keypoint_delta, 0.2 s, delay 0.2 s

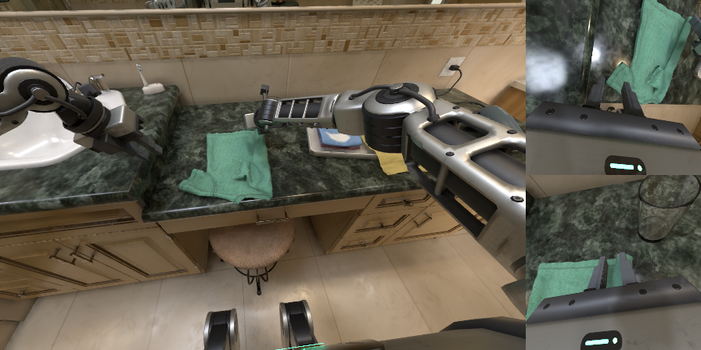R -28 381 605, -24 62 75, 95 -1 31, 22. L -279 295 342, 25 90 35, 95 -30 11, 31. Base. Head -6 48. Camera 433, 0 74 67, 100 0 0

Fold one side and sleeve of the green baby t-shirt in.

R502525503500500500499499501 L500500500 B500500500
